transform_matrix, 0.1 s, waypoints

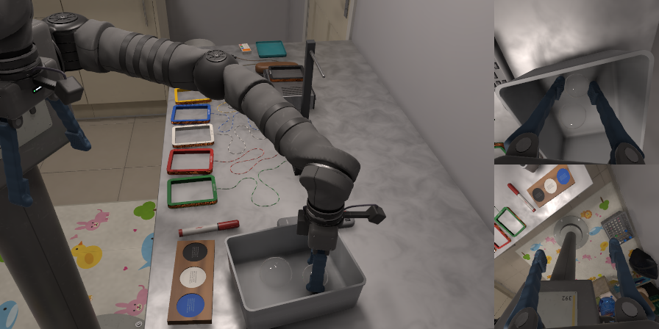R 327 -94 308, 0 0 -100, 13 -99 0, 124. L 698 121 22, 0 0 -100, 31 -95 0, 47. Camera 823 -423 714, -36 70 -61, 90 44 -1
right matrix: 0.991 0.133 -0.001 0.327 0.133 -0.991 0.002 -0.094 -0.001 -0.002 -1.000 0.308; gripper: 0.124
left matrix: 0.952 0.307 0.001 0.698 0.307 -0.952 0.000 0.121 0.000 0.001 -1.000 0.022; gripper: 0.047

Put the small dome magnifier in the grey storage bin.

left matrix: 0.952 0.307 -0.001 0.698 0.307 -0.952 0.002 0.121 0.000 -0.002 -1.000 0.022; gripper: 0.060
